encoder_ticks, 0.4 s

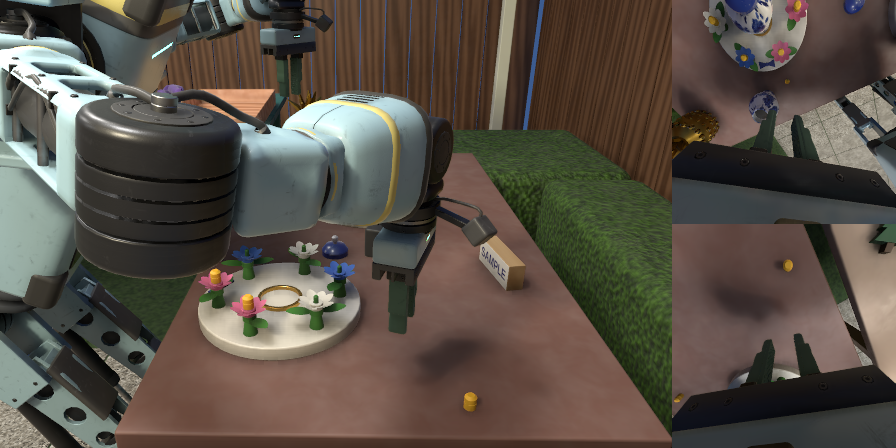R joints 108 61 -92 111 -97 82 78, 464 -314 91, -1 0 -100, -46 -89 0, 28. L joints 117 70 -72 133 103 -103 16, 359 299 255, -1 0 -100, -75 -66 1, 22. Torso joints 404. Base. Camera 322 -869 461, 10 91 -40, 99 -11 -1
3273,2744,1003,3310,940,2986,2930,28,3381,2843,1231,3559,3222,872,2232,22,404,0,0,2048

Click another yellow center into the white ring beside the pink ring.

3254,2705,979,3089,952,2924,2752,28,3382,2843,1232,3559,3222,871,2232,22,403,0,0,2048
